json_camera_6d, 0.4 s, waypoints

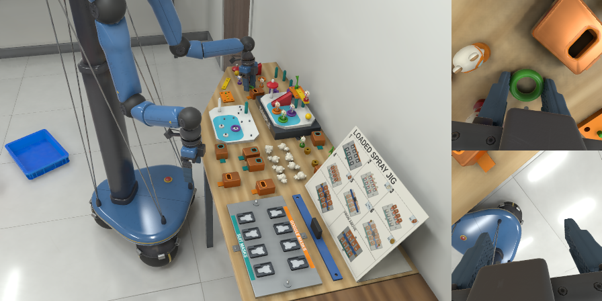R -118 67 1456, -1 77 64, -23 62 -75, 94. L 121 -324 2061, 9 82 57, -64 48 -59, 43. Base. Camera 1894, 1 -76 -64
{"right": {"position": [-0.118, 0.067, 1.456], "rotation": [0.973, 0.156, -0.169, -0.230, 0.624, -0.747], "gripper": 0.094}, "left": {"position": [0.121, -0.324, 2.061], "rotation": [0.759, 0.314, -0.570, -0.645, 0.483, -0.592], "gripper": 0.043}, "base": [0.000, 0.000, 0.000]}

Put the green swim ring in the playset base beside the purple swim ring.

{"right": {"position": [-0.118, 0.067, 1.456], "rotation": [0.973, 0.156, -0.169, -0.230, 0.624, -0.747], "gripper": 0.094}, "left": {"position": [0.116, -0.347, 2.017], "rotation": [0.778, 0.299, -0.552, -0.621, 0.497, -0.606], "gripper": 0.037}, "base": [0.000, 0.000, 0.000]}
